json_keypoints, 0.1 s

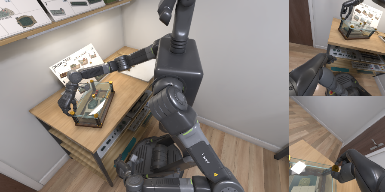R 548 74 127, 3 3 -100, 31 95 4, 10, tips 16 29 125, 16 64 125, 6 45 69, -10 42 62, -21 41 56. L 154 259 54, -21 -73 -66, -97 9 21, 96, tips 15 12 123, 21 -106 124, 4 -106 125, -13 -107 122, -28 -104 102. Base. Camera 43 551 804, 10 -71 -70, -99 -15 1
{"right": {"points": [544.0, 69.6, 247.3, 543.0, 59.4, 126.8, 552.5, 88.1, 128.1], "thumb": [15.8, 29.1, 125.0], "index": [16.4, 64.2, 125.2], "middle": [6.4, 44.5, 69.5], "ring": [-10.3, 41.8, 61.7], "little": [-21.4, 40.9, 56.3]}, "left": {"points": [179.0, 346.4, 132.6, 97.3, 264.7, 66.2, 210.2, 254.1, 41.7], "thumb": [15.1, 12.0, 123.1], "index": [21.1, -105.7, 124.2], "middle": [4.0, -106.2, 125.3], "ring": [-12.5, -106.9, 121.5], "little": [-28.1, -104.4, 102.2]}, "base": [0.0, 0.0, 0.000]}

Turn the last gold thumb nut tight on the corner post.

{"right": {"points": [543.5, 70.0, 247.4, 541.7, 57.6, 126.8, 552.7, 90.7, 128.2], "thumb": [17.2, 25.4, 124.5], "index": [14.9, 68.8, 125.3], "ring": [-10.3, 41.8, 61.6], "little": [-21.7, 41.0, 55.6]}, "base": [0.0, 0.1, 0.000]}
